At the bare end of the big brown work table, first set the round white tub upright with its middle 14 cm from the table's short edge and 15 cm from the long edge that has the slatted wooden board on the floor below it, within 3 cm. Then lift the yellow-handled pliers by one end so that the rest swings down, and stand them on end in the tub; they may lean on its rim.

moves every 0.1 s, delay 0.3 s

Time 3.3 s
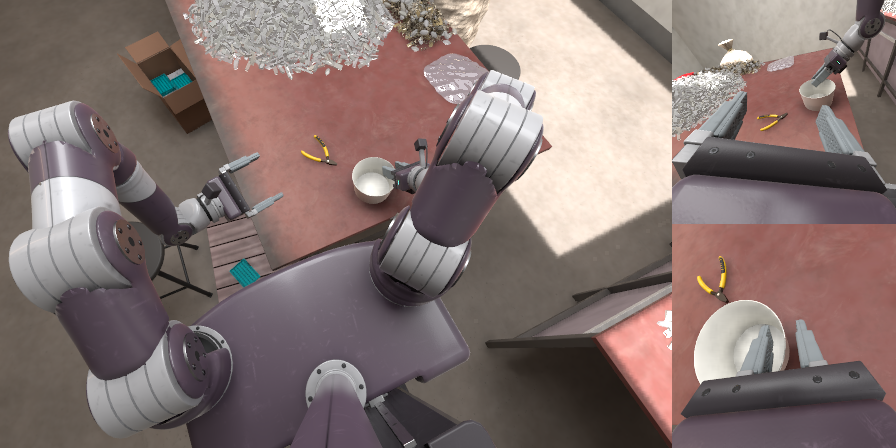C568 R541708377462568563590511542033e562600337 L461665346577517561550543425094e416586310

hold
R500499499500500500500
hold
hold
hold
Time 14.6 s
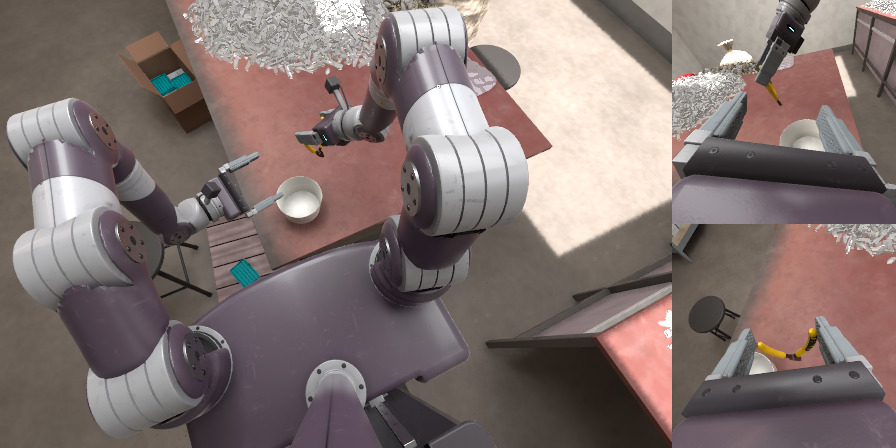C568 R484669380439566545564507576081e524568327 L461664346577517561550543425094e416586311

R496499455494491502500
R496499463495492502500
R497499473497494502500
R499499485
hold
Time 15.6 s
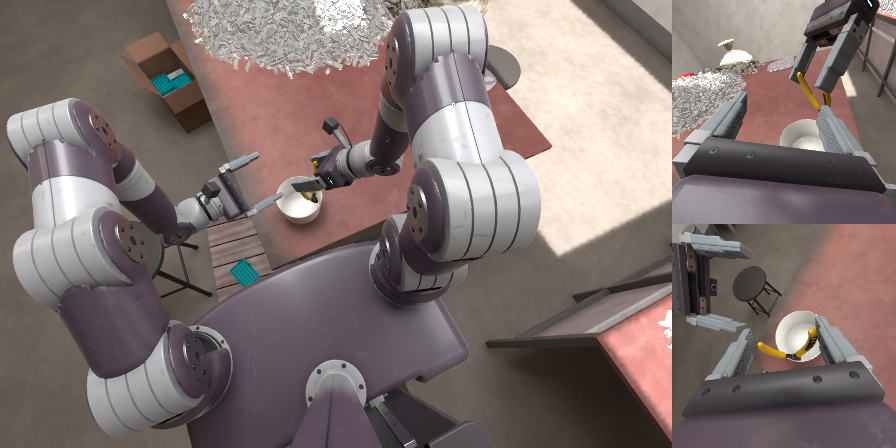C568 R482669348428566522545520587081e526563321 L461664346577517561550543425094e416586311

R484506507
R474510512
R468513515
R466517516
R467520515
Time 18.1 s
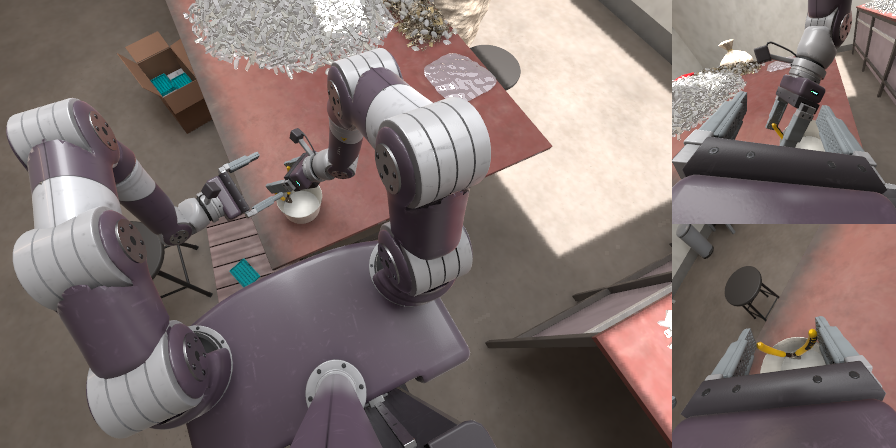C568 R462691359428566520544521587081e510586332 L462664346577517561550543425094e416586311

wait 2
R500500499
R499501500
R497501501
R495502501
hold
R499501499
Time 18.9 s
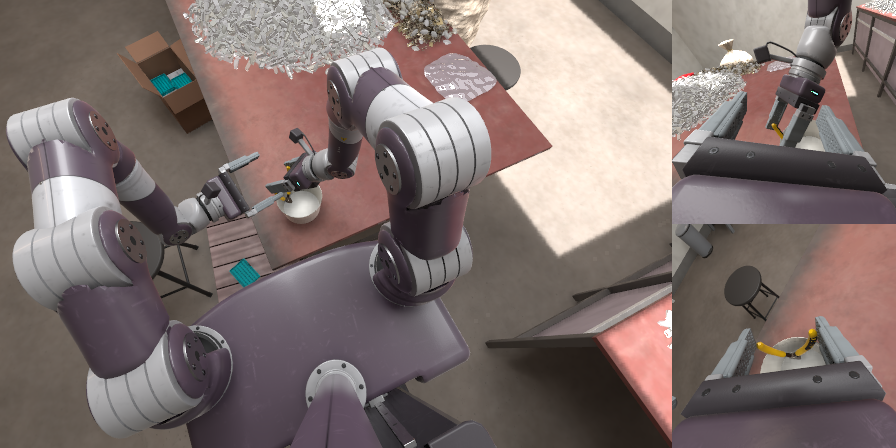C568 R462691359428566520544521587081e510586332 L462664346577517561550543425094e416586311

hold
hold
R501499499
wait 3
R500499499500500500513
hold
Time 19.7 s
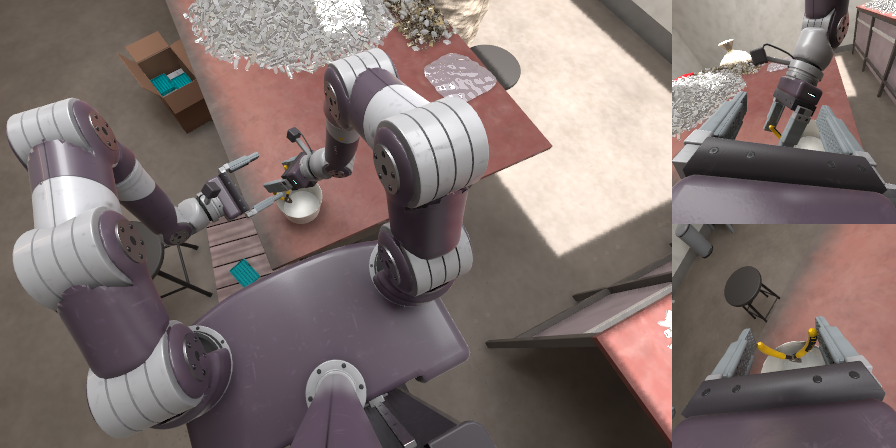C568 R460691360428567520544521587081e509586332 L462664346577517561550543425094e416586311

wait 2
R501496500
R503489501
R508480501
R516471498
R524468495
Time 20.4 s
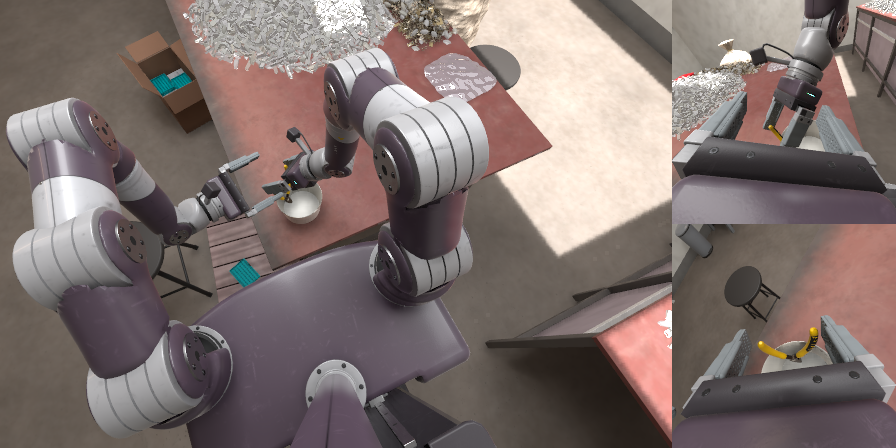C568 R460691360428567520544521587094e509586332 L462664346577517561550543425094e416586311

R529468492
R529472491
R522480493
R514488495
R506494497
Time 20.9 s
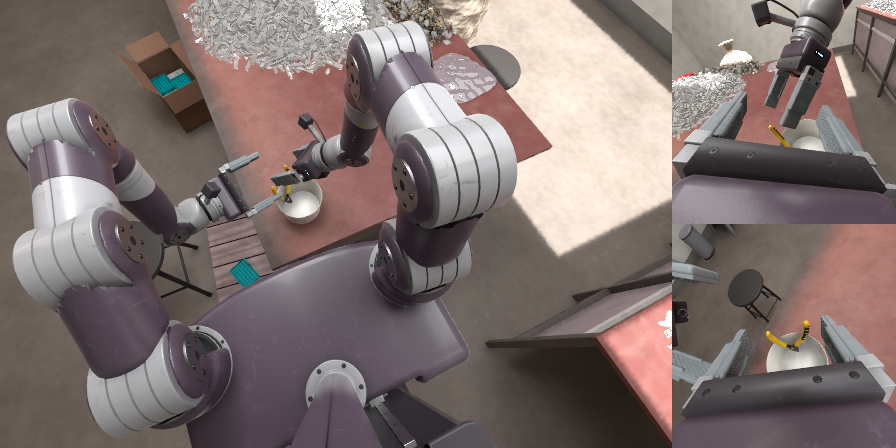C568 R470677358428566521545521587094e517572328 L462664346577517561550543425094e416586311

hold
hold
hold
hold
hold
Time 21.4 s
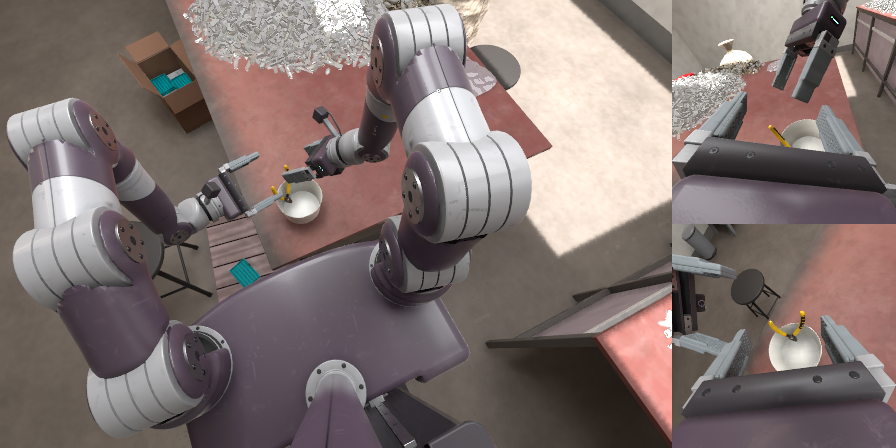C568 R477671356428566520544521587094e522567325 L461664346577517561550543425094e416586311

hold
hold
hold
hold
hold
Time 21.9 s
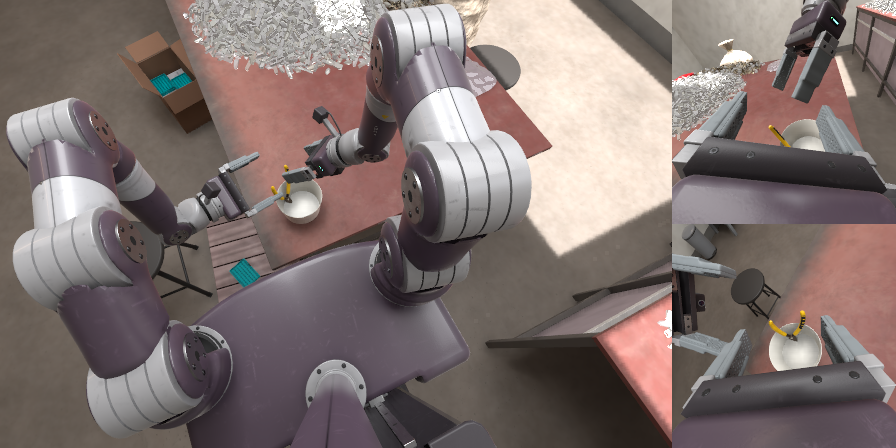C568 R477671356428567520544521587094e522567325 L462664346577517561550543425094e416586311

hold
hold
hold
hold
hold
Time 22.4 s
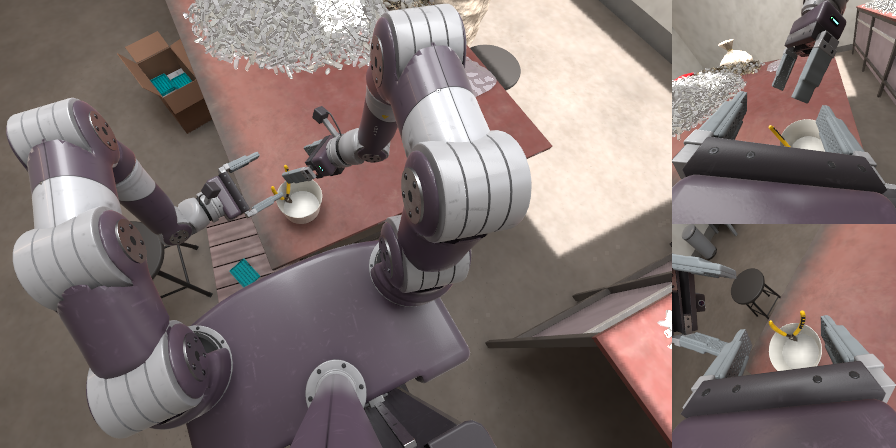C568 R477671356428567520544521587094e522567325 L462664346577517561550543425094e416586311

done
